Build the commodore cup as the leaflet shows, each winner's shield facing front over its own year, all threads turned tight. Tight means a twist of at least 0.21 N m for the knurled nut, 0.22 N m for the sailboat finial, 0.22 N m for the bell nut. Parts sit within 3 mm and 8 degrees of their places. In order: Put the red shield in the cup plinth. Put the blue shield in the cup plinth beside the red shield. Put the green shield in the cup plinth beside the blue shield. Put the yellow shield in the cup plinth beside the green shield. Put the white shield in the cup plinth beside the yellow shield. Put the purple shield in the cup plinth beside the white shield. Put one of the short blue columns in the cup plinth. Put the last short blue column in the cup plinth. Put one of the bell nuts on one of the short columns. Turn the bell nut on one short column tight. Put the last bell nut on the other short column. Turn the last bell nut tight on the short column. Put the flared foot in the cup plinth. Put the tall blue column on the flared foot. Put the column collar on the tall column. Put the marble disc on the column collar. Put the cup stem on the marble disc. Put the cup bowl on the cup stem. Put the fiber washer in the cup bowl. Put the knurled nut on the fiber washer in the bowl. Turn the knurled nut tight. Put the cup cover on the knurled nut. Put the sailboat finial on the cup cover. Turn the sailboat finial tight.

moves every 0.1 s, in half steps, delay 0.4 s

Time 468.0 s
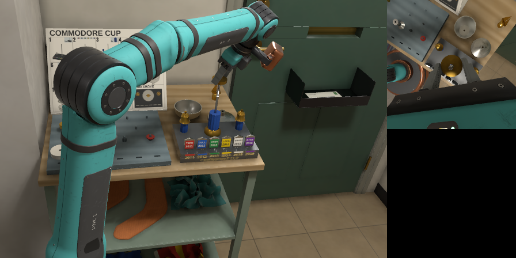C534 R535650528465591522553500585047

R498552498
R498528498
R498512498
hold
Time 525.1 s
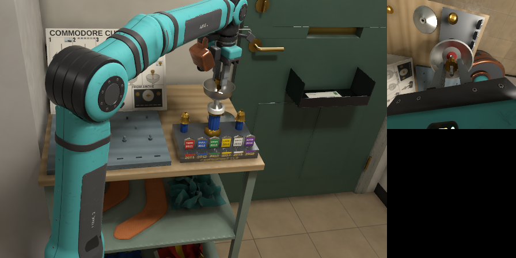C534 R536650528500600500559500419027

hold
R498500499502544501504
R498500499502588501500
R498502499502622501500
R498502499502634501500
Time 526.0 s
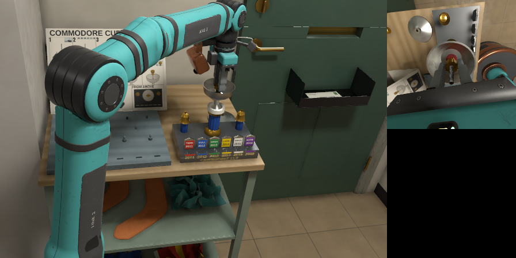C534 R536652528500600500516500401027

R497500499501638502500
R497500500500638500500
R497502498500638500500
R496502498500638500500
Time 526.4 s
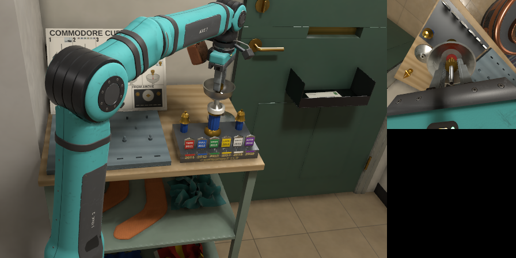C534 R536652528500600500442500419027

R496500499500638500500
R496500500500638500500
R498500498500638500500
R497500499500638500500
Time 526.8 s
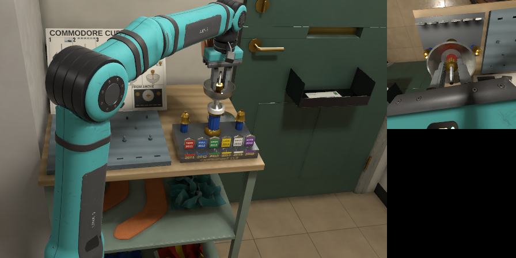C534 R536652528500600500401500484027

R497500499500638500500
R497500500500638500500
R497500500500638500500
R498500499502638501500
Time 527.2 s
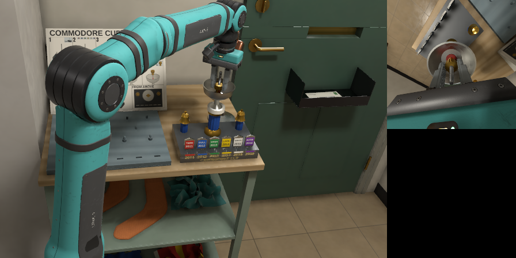C534 R536652528500600500419500558027

R498502499502638501500
R498502500500638500500
R498500498500638500500
R497500499500638500500
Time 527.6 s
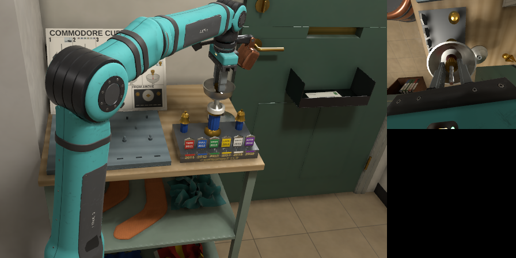C534 R536652528500600500484500599027

R497500499500638500500
R497500500501638502500
R498500499502638501500
R498500499502630501500
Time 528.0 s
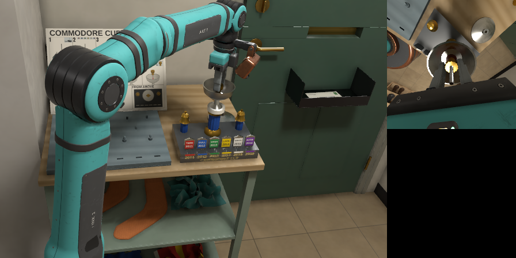C534 R536652528500600500558500581027

R498500499500594500500
R498500500500544500510
R498500498500476500508
R498496498500418500500
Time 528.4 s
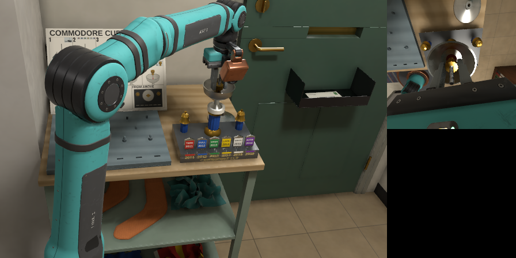C534 R536653528500600500599500517027

R498494496500380500500
R496494498500364500500
R497496497500362500500
R496496498500360500500
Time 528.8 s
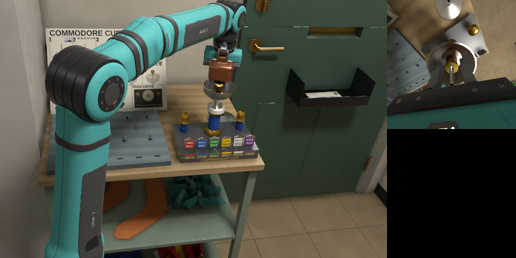C534 R536653528500600500600500497035

R498496499500360500500
R499496499501360499500
R499498498502360499500
R499498496502360499500
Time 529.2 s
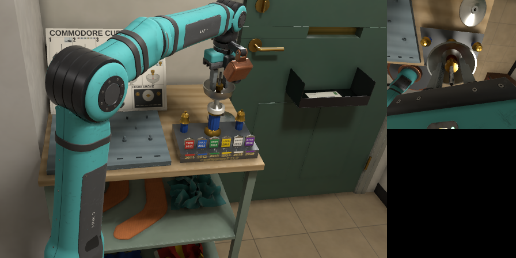C534 R535653528500600500581500559035

R498498498500360500500
R498496498500360500500
R498496499501362498500
R499496497501362498500
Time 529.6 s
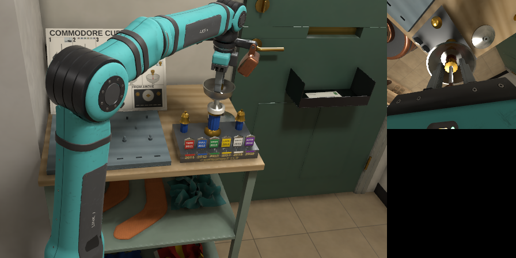C534 R535653528500600500504500600035

R497498498501360498500
R497498497500360500500
R497498499500360500500
R497496499500360500500
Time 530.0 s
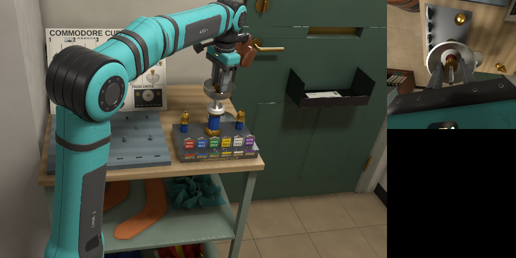C534 R536653528500600500438500579035

R498496498500360500500
R498496498500368500500
R499498497500406500500
R499498497500448500500
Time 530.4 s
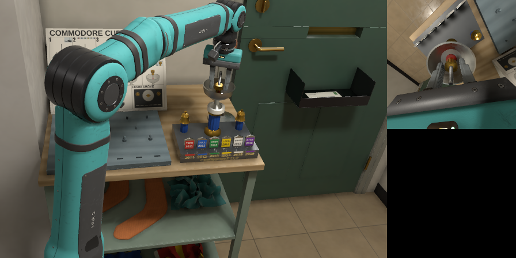C534 R535653528500600500400500500035

hold
hold
hold
hold
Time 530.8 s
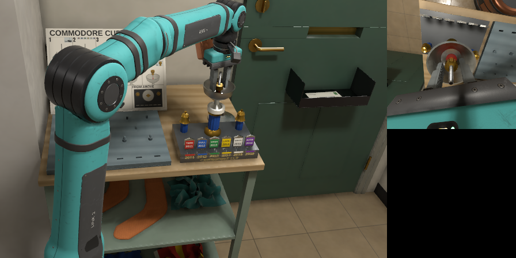C534 R535653528500600500422501437035

R499496499500546500493
R499496499500590500500
R498498499500626500493
R497498498500636500493
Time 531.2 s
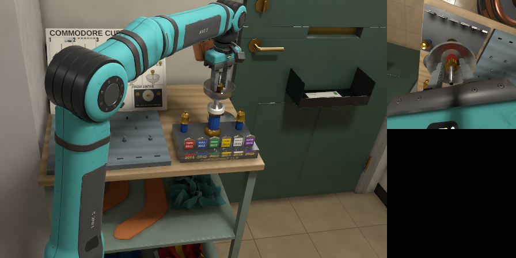C534 R536653528500600500425500434035

R498498499500640500500
R498498500500640500493
R498498498500640500504
R498498499500640500500
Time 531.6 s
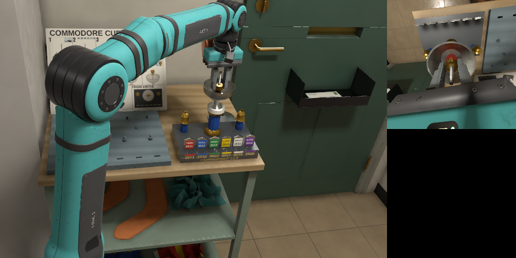C534 R536652528500600500401500486027

R497498499500640500500
R497498500500640500500
R498498499500640500500
R498498499500640500500
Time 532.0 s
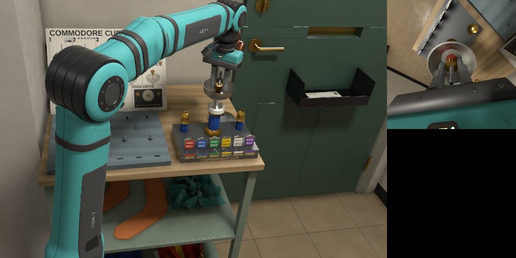C534 R536653528500600500421500562027

R498498499500638500500
R498498500500638500500
R498498498500640500500
R498498499502640499500
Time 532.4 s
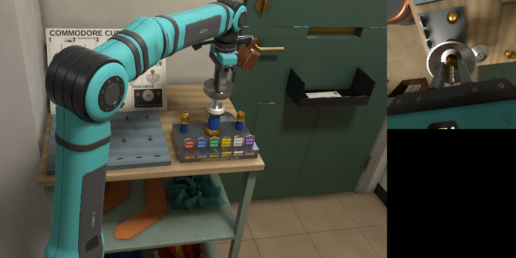C534 R536653528500600500490500600027

R497498499500640500500
R497498500500640500500
R498498499500640500500
R498498499500632500500
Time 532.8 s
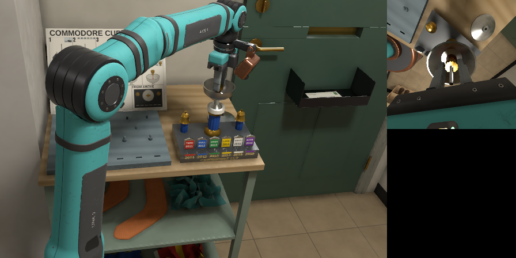C534 R536653528500600500564500576027

R498498499500594500500
R498498500500544500510
R498498498500474500508
R498498498500418500500
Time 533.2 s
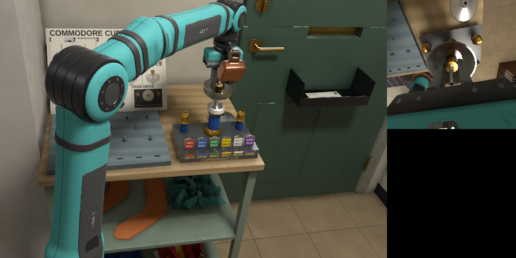C534 R536653528500600500600500507027

R498496496502380500500
R498496498502364500500
R497496497500360498500
R496498498501360498500
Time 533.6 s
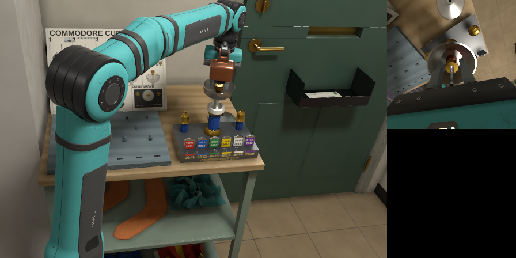C534 R536653528500600500600500505035

R497498498501360498500
R499498499500360500500
R499496498500360500500
R499496498499360498500
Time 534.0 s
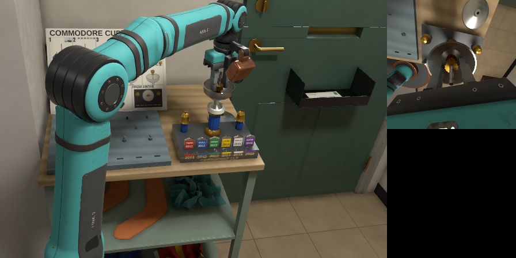C534 R535653528500600500567500574035

R498496498500360498500
R498498498502360498500
R497498497500362500500
R497498496500362500500
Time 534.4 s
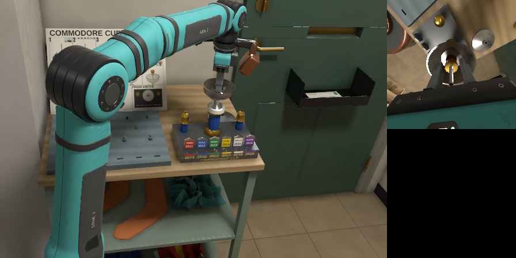C534 R536653528500600500494500600035

R497496498500362500500
R499496498500360500500
R499496498500360500500
R499498498500360500500
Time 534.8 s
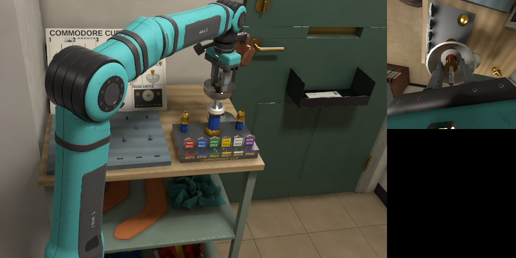C534 R535653528500600500424500565035

R498498498500360500500
R498498498500368500500
R498496499500404500500
hold
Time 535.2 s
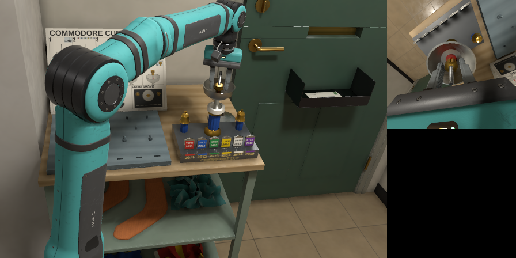C534 R536653528500600500400500490035

hold
R497498497
hold
hold
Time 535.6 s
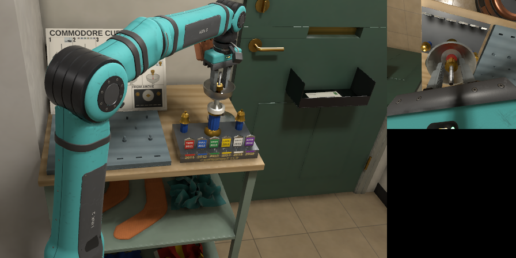C534 R536653528500600500424500435035

R498496499500544500493
R498496499500588500500
R498498499500626500493
R497498498502636501500
R499498497502640501500
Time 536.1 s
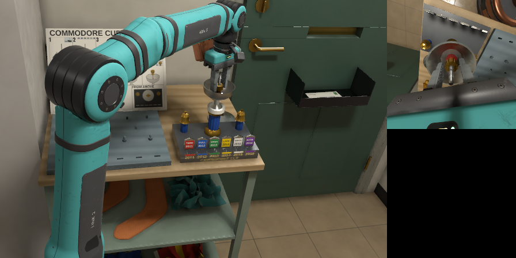C534 R535653528500600500422500437028

R498498498500640500500
R498498498500640500493
R498498499500640500504
R496498497500640500500
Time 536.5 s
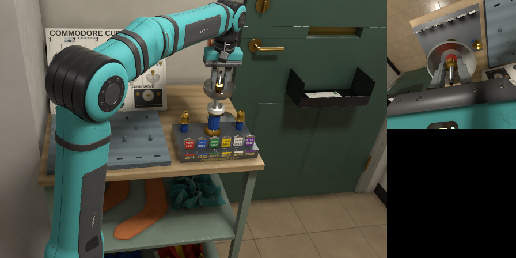C534 R536653528500600500400500506027

R496498498500640500500
R497498497500640500500
R496498498500640500500
R496498499500640500500
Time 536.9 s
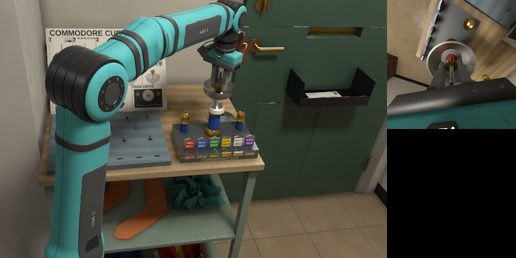C534 R536653528500600500435500576027

R496498500500640500500
R496498498500638500500
R496498499501638502500
R497498499501640502500
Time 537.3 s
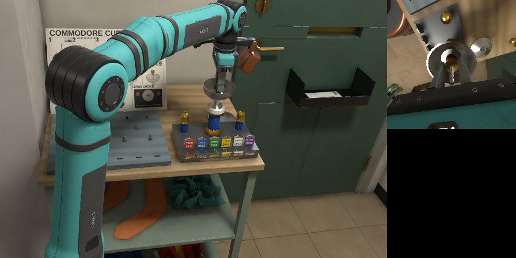C534 R536653528500600500510500599027

R497498500501640502500
R498498499500640500500
R498498499500632500500
R497498497500596500504
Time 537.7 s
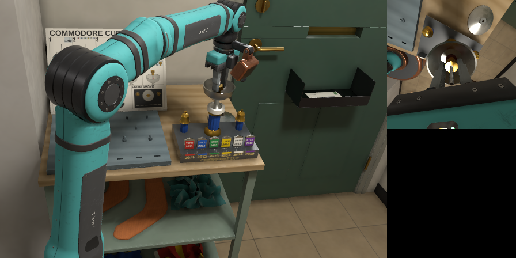C534 R536653528500600500578500562026

R496498498500544500510
R498498498500474500500
R498498498500416500500
R498496498500380500500
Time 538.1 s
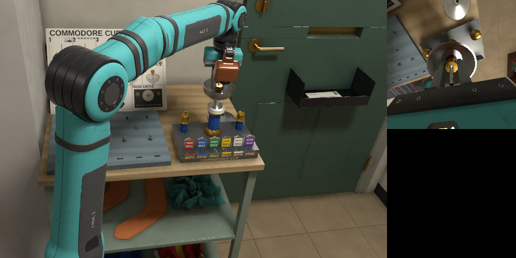C534 R536653528500600500600500493026

R498496498500366500500
R499496498500362498500
R499498497501360498500
R498498499501360498500
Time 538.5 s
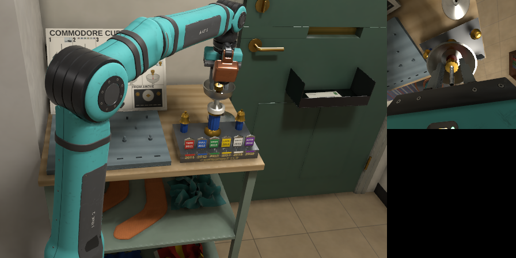C534 R535653528500600500597500523036

R497498497500360500500
R497496499500362500500
R497496499500362500500
R498496498502362500500
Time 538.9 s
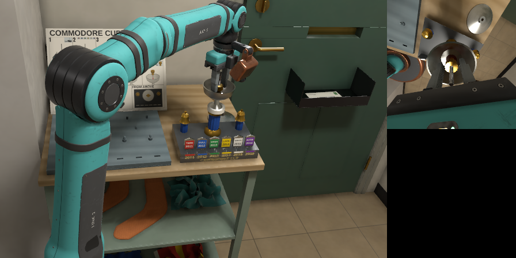C534 R536653528500600500552500586036

R498498498502360498500
R499498498501360498500
R497498496501360498500
R497498498500362500500
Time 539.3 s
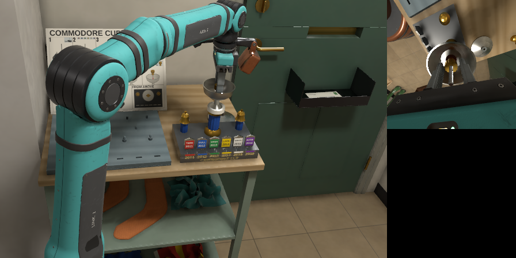C534 R535653528500600500475500597036

R497496497500362500500
R499496498500362500500
R499496498500360500500
R498498498500360500500
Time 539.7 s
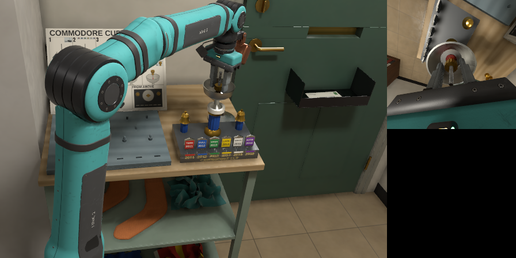C534 R535653528500600500413500549036

R498498498500360500500
R498498499500362500500
R498496499500362500500
R498496499500362500500
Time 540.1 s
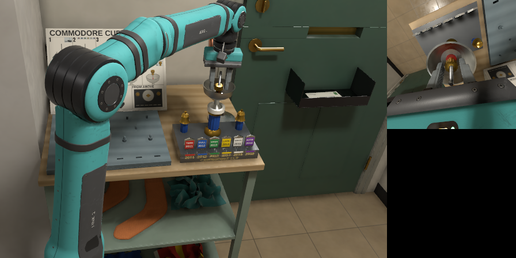C534 R536653528500600500404500472036

R497496497500368500500
R498498496500404500500
hold
R498498498500482500500
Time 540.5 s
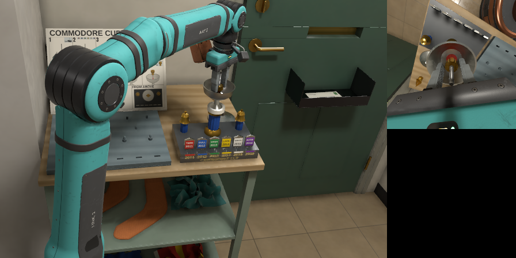C534 R536653528500600500453500412036

hold
hold
hold
R498496498500544500493
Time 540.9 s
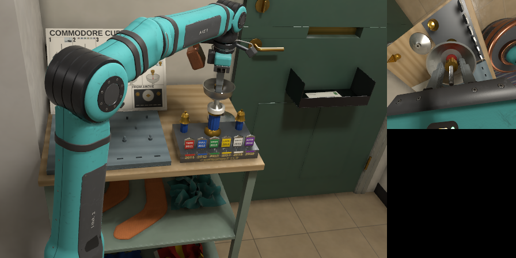C534 R536653528500600500493500400036

R498498498500588500500
R498498498500626500493
R498498499500636500500
R499498498500638500500
R499498498500640500500
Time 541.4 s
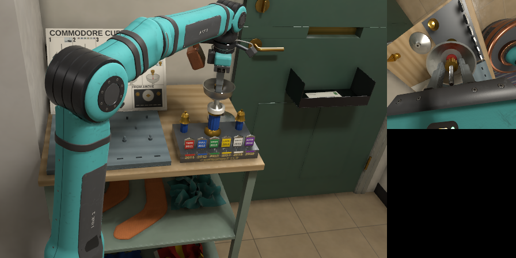C534 R535653528500600500483500402029

R499498499500640500493
R498498499500640500504
R499498497500638500500
R498498498500638500500
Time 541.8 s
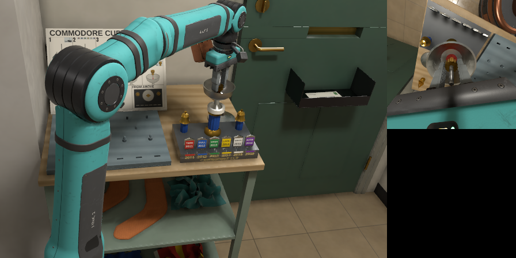C534 R535653528500600500419500441027

R498498498500640500500
R498498499500640500500
R496498497500640500500
R496498498500638500500
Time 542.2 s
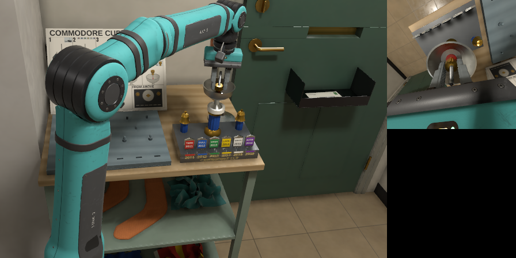C534 R536653528500600500401500517027

R497498497500638500500
R496498498500640500500
R496498499500640500500
R496498500500640500500
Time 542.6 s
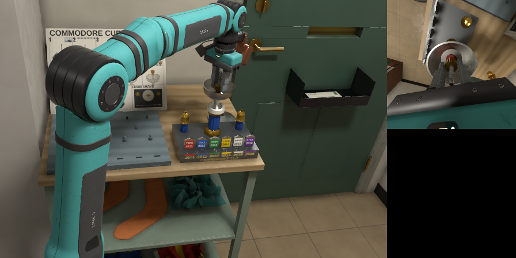C534 R536653528500600500444500583027

R496498498500638500500
R496498499500638500500
R497498499500638500500
R497498500500640500500
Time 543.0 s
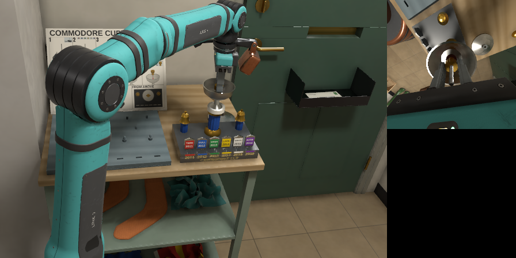C534 R536653528500600500520500598027

R497498500500640500500
R497498501500632500500
R498498499502594501500
R498498500502544500510
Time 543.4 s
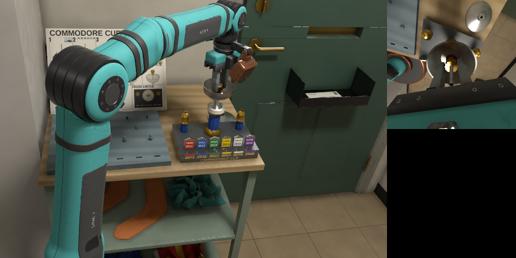C534 R536653527500600500584500554027

R498498500502474500508
R498498500500418500500
R498496498500380500500
R498496498500364500500
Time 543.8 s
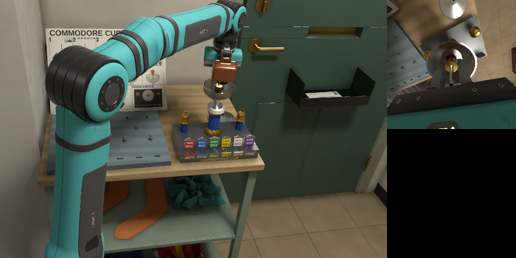C534 R536653527500600500599500489027

R497496497500360498500
R497498497501360498500
R497498498501362498500
R499496499500362500500
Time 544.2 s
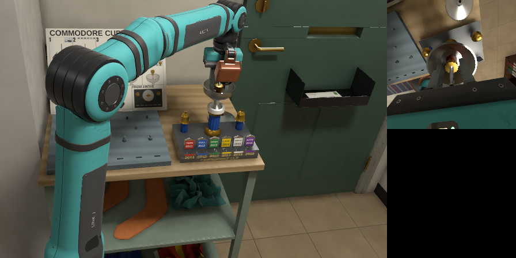C534 R536653528500600500595500532035

R499496498500362500500
R497496499500360500500
R498498498502360500500
R498498498502360500500
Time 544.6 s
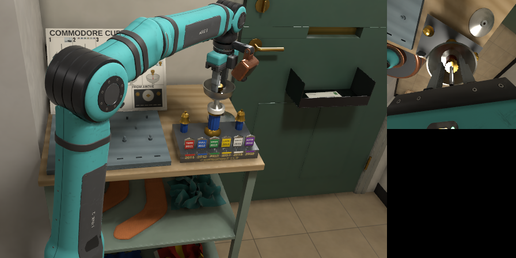C534 R535653528500600500543500590035

R499498498501362498500
R497496496501362498500
R497496498501362498500
R497496497500360500500
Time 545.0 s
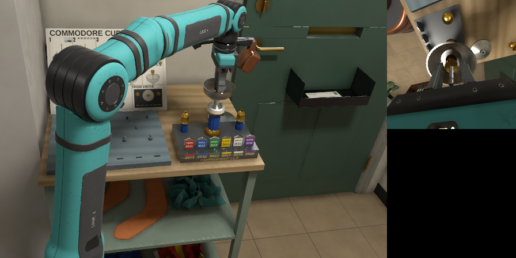C534 R535653528500600500465500594035

R499498498500360500500
R497498499500360500500
R498498498500362500500
R498496498500362500500
